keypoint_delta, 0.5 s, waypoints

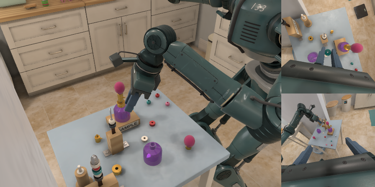R 109 233 904, -42 55 -72, -82 12 57, 110. L -44 424 502, -40 92 -1, -2 0 100, 21. Base. Camera 590, -2 61 79, 100 3 0

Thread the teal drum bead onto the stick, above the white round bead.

R500500500 L465469486496501476505500493 B500500500
